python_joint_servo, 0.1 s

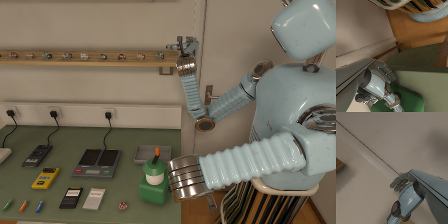R joints 39 11 3 130 -90 -98 101, 375 -417 1383, 74 -67 0, -67 -74 5, 108, tips 16 23 126, 25 155 127, 7 155 127, -11 156 122, -28 156 103. L joints 77 23 -130 114 -9 -57 15, 368 -23 840, 92 11 -38, 19 72 66, 77, tips 16 -42 128, 25 -135 128, 7 -137 127, -9 -62 66, -21 -61 58. Torso joints 513. Camera 375 518 1609, 5 -84 -55, -100 -5 -1
right.servo_j([0.674, 0.189, 0.058, 2.267, -1.570, -1.710, 1.770])
right.gripper.move(0.108)
right.move_thumb(0.016, 0.023, 0.126)
right.move_index(0.025, 0.155, 0.127)
right.move_middle(0.007, 0.155, 0.127)
right.move_ring(-0.011, 0.156, 0.122)
right.move_little(-0.028, 0.156, 0.103)
left.servo_j([1.337, 0.409, -2.266, 1.986, -0.158, -0.991, 0.265])
left.gripper.move(0.077)
left.move_thumb(0.016, -0.042, 0.128)
left.move_index(0.025, -0.135, 0.128)
left.move_middle(0.007, -0.137, 0.127)
left.move_ring(-0.009, -0.062, 0.066)
left.move_little(-0.021, -0.061, 0.058)
torso.move(0.513)

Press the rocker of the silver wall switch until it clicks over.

right.servo_j([0.573, 0.133, -0.032, 2.215, -1.695, -1.762, 1.826])
left.servo_j([1.305, 0.526, -2.257, 2.088, -0.324, -0.981, 0.334])
left.gripper.move(0.082)
left.move_thumb(0.016, -0.040, 0.127)
left.move_index(0.025, -0.138, 0.128)
left.move_middle(0.007, -0.138, 0.127)
left.move_ring(-0.009, -0.062, 0.069)
left.move_little(-0.020, -0.061, 0.059)
